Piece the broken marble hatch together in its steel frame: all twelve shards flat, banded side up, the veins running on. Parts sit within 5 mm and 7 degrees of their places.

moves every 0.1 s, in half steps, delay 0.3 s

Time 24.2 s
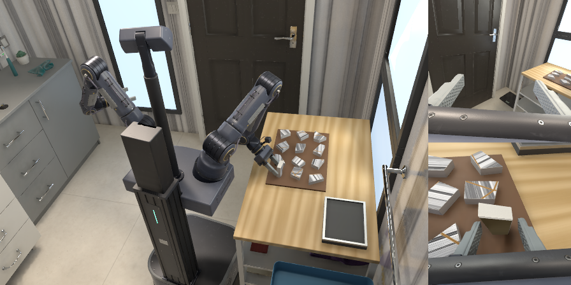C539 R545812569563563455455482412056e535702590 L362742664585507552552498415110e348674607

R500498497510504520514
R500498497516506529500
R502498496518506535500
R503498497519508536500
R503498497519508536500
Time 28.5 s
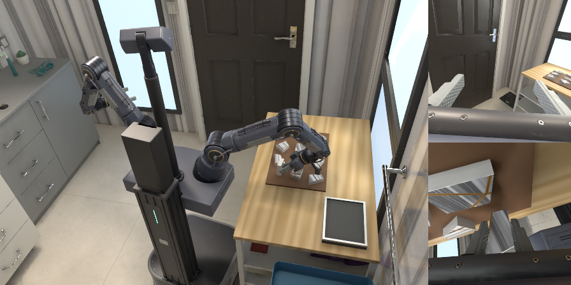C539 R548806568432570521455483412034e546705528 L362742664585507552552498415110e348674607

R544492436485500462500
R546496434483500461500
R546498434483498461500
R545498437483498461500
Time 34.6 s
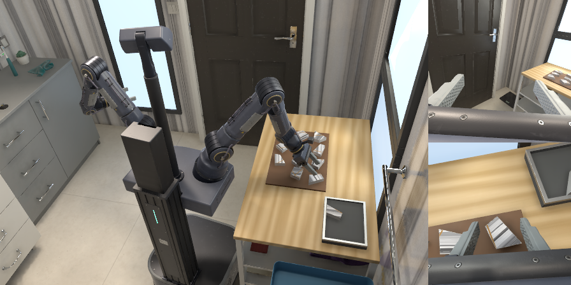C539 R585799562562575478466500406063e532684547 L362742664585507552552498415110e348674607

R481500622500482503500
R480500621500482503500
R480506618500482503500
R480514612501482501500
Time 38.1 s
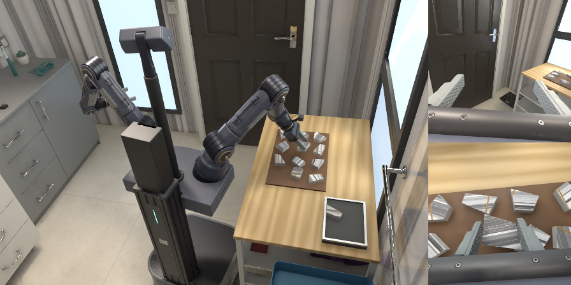C539 R582800594559578479466500406053e538691561 L362742664585507552552497415110e348674607

R506498400500542500500
R506498403500542500500
R506498403500542500500
R505498401500542500500
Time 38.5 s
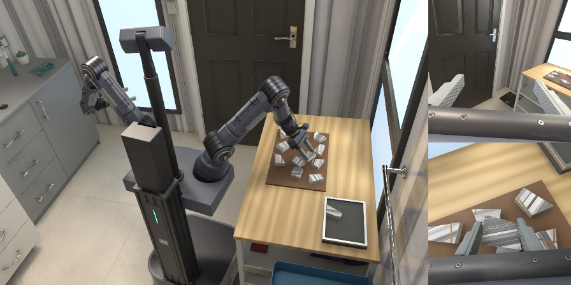C539 R584800574550578462440500420053e537689556 L362742664585507552552498415110e348674607

R506498403500542500500
R506498403500542500500e504504469
R505500401500542500500
R503498402500542500500
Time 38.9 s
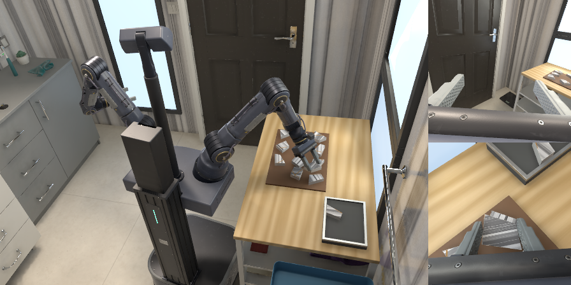C539 R585800555537578450419500441053e536688551 L362742664585507552552498414110e348674607

R505498404500542500500
R505498404500542500500
R505500404500540500500
R506498405499540499500
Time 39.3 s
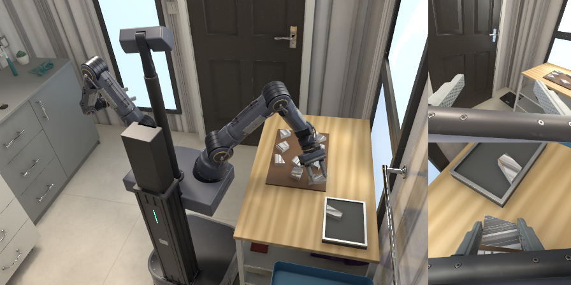C539 R586800532518578440404500472053e537689545 L362742664585507552552498414110e348674607

R505498404499542499500
R504498407500542500500
R505500404500542500500
R504500407500540500500e519534461
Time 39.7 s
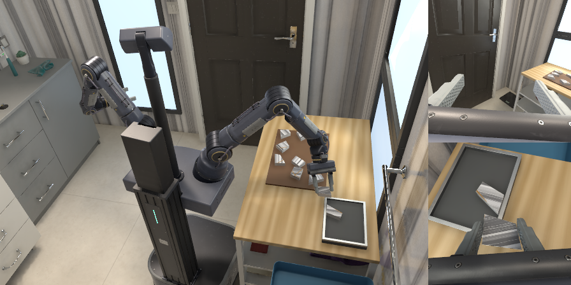C539 R587800515502578437400500497053e540693540 L362742664585507552552498414110e348674607

R503506417500536500500
R503512435500528500500
R504518456499518499500
R501516477499508499500
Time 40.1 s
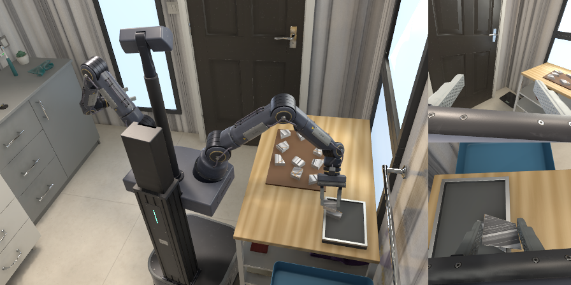C539 R588800496483578440404500526053e544699533 L362742664585507552552498414110e348674607

R499508493
hold
R499498501500500500500
hold
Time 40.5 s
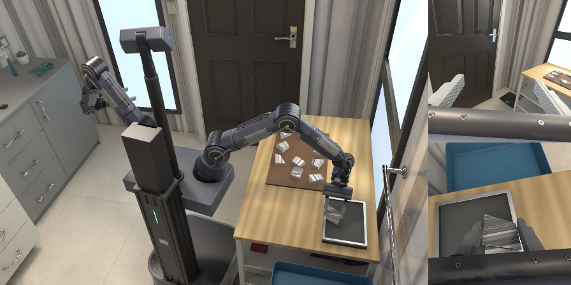C539 R589804488477578442407500537053e546704530 L362742664585507552552498414110e348674607

R497504500
R497512500500502500500
R499518501
R503516500
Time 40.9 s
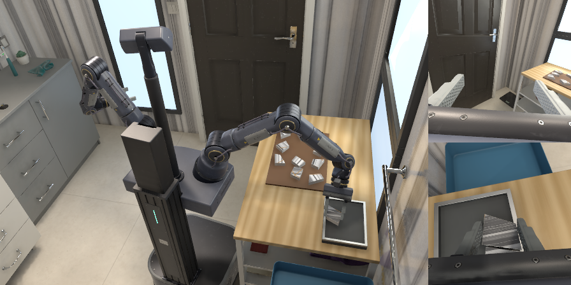C539 R588804488477578442407500537053e546704530 L362742664585507552552498415110e348674607

R504514502
R503514500
R499514501
R497510503
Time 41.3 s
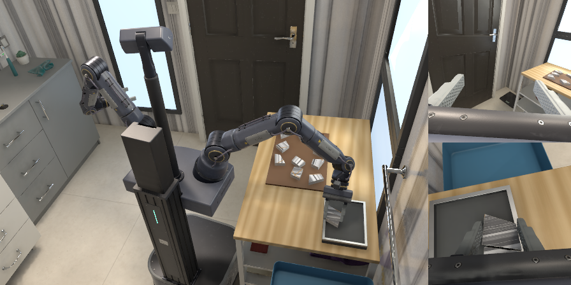C539 R589808488476578442408500538053e548707530 L362742664585507552552498415110e348674607

R497506503
hold
hold
R499498501
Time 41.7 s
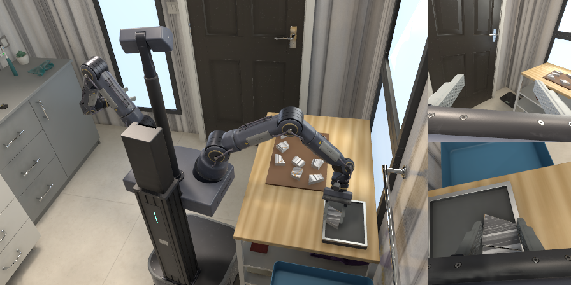C539 R589810489476578442408500538053e549708531 L362742664585507552552498415110e348674607

hold
R499498501500500500510
R499498499500500500506
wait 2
R499488501
R498470504
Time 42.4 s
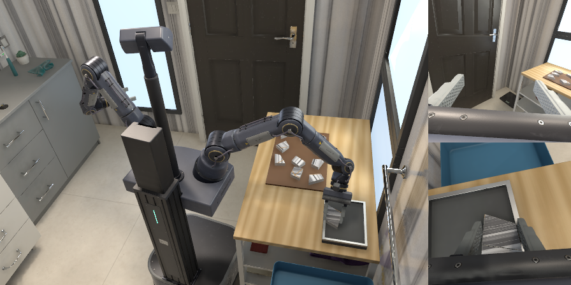C539 R589811489476578442408500538063e549708531 L362742664585507552552498415110e348674607

R495454524500494500525
R489448556503486500500
R483458586503480500500
R481474604501478499500
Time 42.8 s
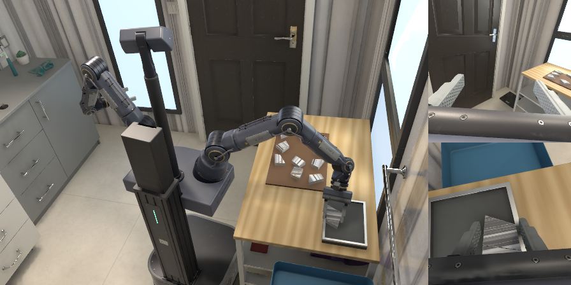C539 R589807489476578442407500538059e547704532 L362742664585507552552498415110e348674607

R479490614501474499500
R479496616503474500500e484476530
R477498621503474500500
R477500618503474500500
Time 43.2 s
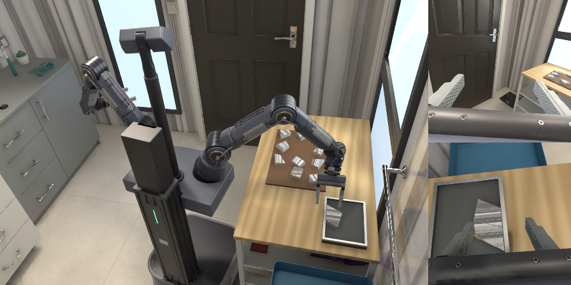C539 R585800507486579440403501524084e541695539 L362742664585507552552498415110e348674607

R476500619503472500500
R477500618501472501500
R477500621501472501500
R477500618504474502500
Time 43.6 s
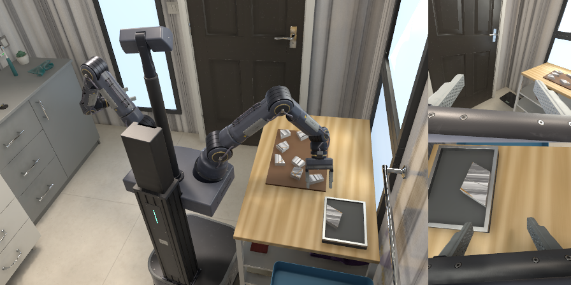C539 R581800532497580440400500505084e539691546 L362742664585507552552498415110e348674607

R479500619504474502500
R479500616503474500500e508512541
R477500621503472500500
R477500618503472500500
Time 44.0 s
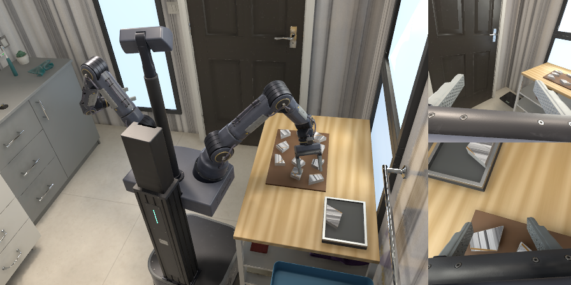C539 R577799556508581442401500486084e539691555 L362742664585507552552498415110e348674607

R479500619503474500500
R479500619503474500500
R479498619504472502500
R477498621503472503500
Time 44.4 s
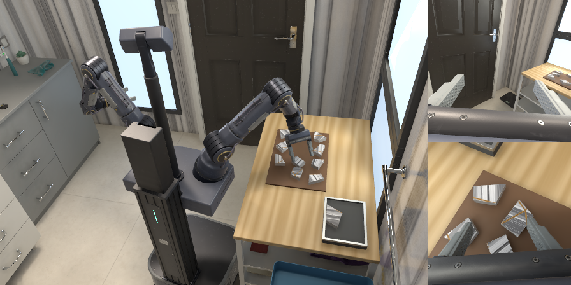C539 R572800581519582446406500467084e540695565 L362742664585507552552498415110e348674607

R477498621501472501500e498532564
R477500621503472500500
R479500619503472500500
R479502619504472502500
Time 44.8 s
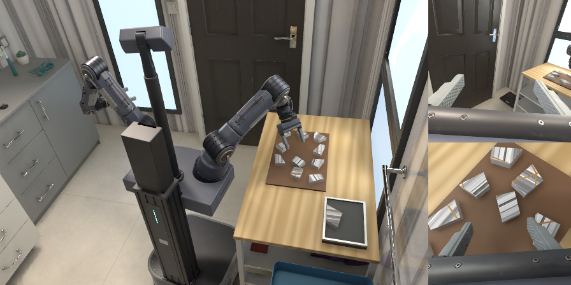C539 R568800606528583451414499450084e540700578 L362742664585507552552498415110e348674607

R479508614503474503500
R481518604501476501500
R485528579501482501500
R492536548503488500500
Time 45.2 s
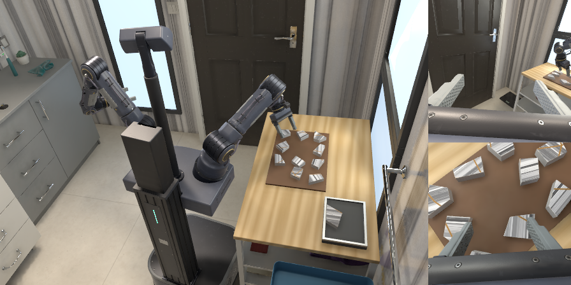C539 R564800631536584459425500434084e537707592 L362742664585507552552498415110e348674607

R498530518
hold
hold
R500500497
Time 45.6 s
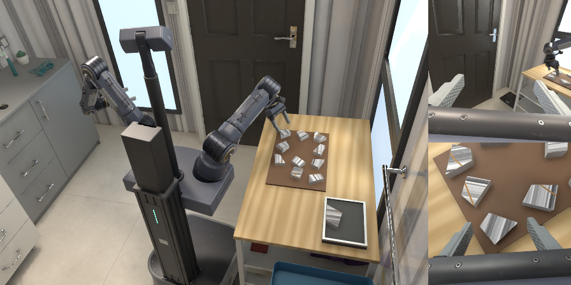C539 R561806645540584464433500426084e535714601 L362742664585507552552497415110e348674607

hold
hold
hold
R502498496
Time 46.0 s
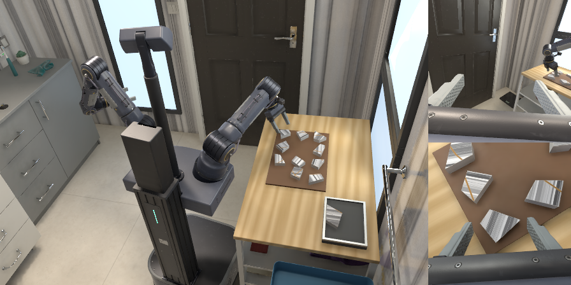C539 R561807645540584464433500426084e535715601 L362742664585507552552498415110e348674607

hold
hold
hold
R510516488e510512496
R519532480e516520494
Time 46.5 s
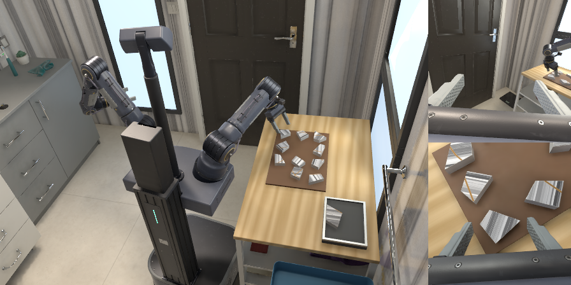C539 R561807645540584464433500426084e535714600 L362742664585507552552497415110e348674607

R516536482e514522498
R505524493
R500512500
hold
hold
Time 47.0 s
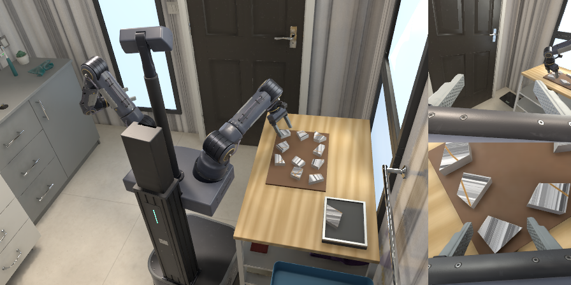C539 R564813642540585464433500426084e537718600 L362742664585507552552498415110e348674607

R500498497500498500460
R500498497500500500460
R500498497500500500460
hold
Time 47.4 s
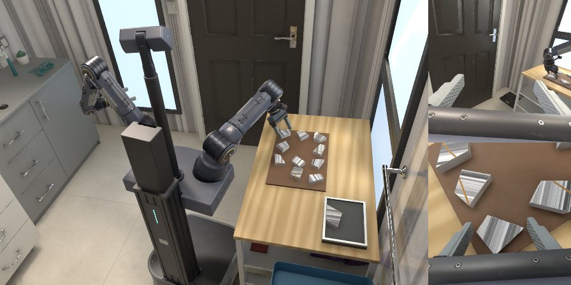C539 R564814642540584464433500425084e537718600 L362742664585507552552497415110e348674607

hold
R499500499500500500460
R499494499500500500490
R500472497500500500490
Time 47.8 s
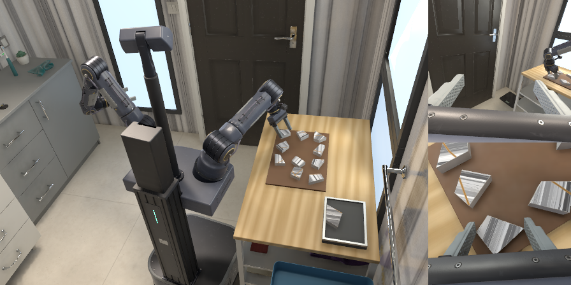C539 R564814642540584464433500425075e537718600 L362742664585507552552497415110e348674607

R503446492500498500490
R513434464500494500500
R526438430500488500500
R536460403500486500500
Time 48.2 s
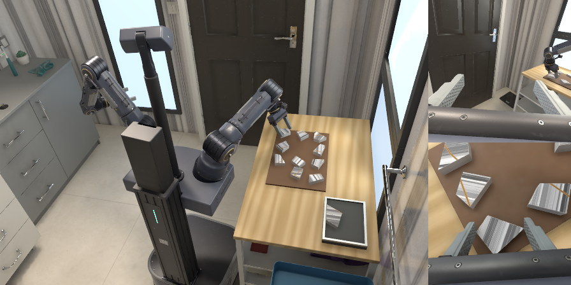C539 R564809642540584464434500425075e537715598 L362742664585507552552497415110e348674607

R542478389500482500500e516444407
R542494386500482500500e513456410
R542496386500482500500e506458411
R541498384500482500500
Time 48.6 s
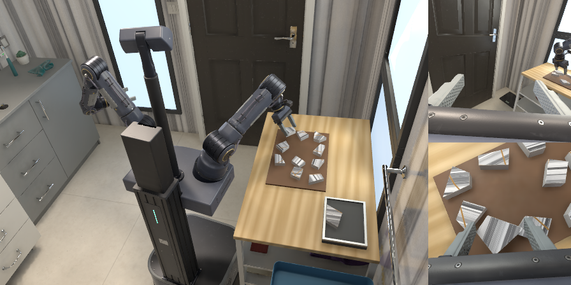C539 R571800625544584469442500419075e539702582 L362742664585507552552498414110e348674607

R541498387500482500500
R541498387500482500500
R542498386500482500500
R542498386499482499500
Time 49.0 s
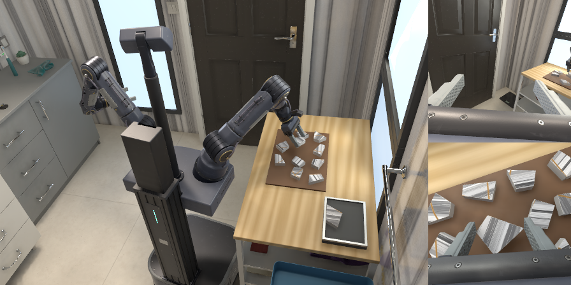C539 R579800602547584475453500412075e539693565 L362742664585507552552498414110e348674607

R541498384499480499500
R539498386500480500500
R539496389500482500500
R541496387500482500500
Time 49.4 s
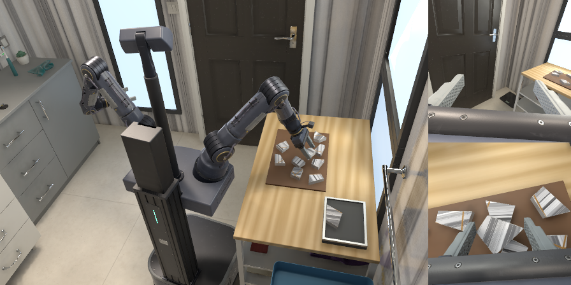C539 R588800579551584481465500406075e535687551 L362742664585507552552498414110e348674607

R541498387500482500500
R542498386500482500500
R541498390500482500500
R534498404499484499500
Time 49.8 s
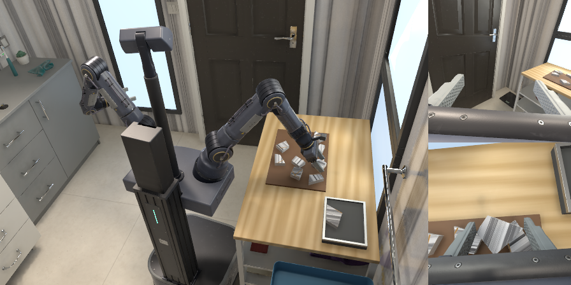C539 R596800556552584488478500402075e531684542 L362742664585507552552498414110e348674607

R528498421499486499500
R526498428500488500500e512508510
R532496417500486500500e520514522
R537496404500484500500e526524508
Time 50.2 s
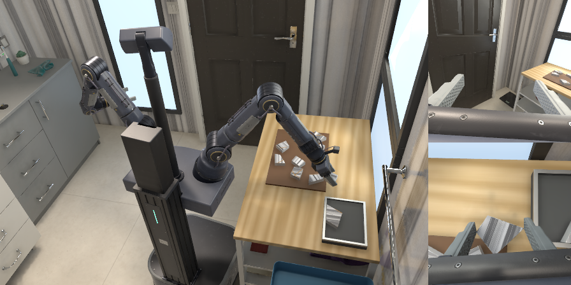C539 R603800536553584494489500401075e531684537 L362742664585507552552498414110e348674607

R541498387499482499500e532534485
R538498387500482500500
R539500389500482500500
R538504396500482500500
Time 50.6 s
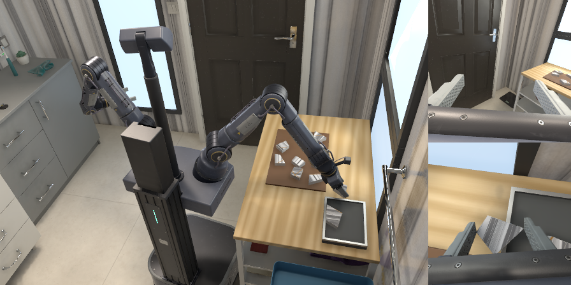C539 R610800517554584500500500400075e536689538 L362742664585507552552498414110e348674607

R531514415499486499500
R521522437499490499500
R510518469501494499500
hold
